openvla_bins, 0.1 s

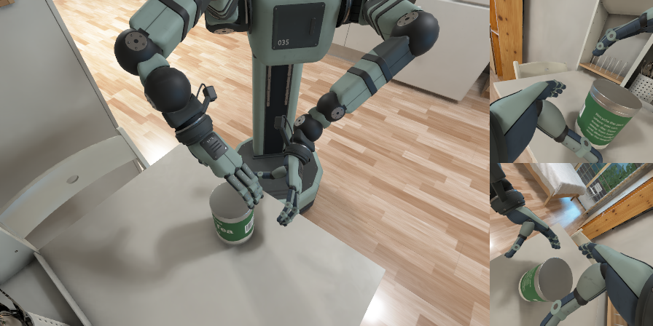R -31 35 517, 3 63 77, 79 46 -41, 81, tips 13 -31 89, 18 110 90, 3 111 91, -11 111 88. L 43 78 594, -82 57 11, -40 -70 59, 81, tips 13 27 93, 18 -105 94, 3 -106 94, -11 -107 92. Camera 1372, -3 -64 -77

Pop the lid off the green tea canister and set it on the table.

128 129 129 128 128 128 255 128 128 128 128 128 128 128 128 128 128 128 128 127 129 129 127 126 128 255 128 128 128 128 128 128 128 128 128 128 128 128
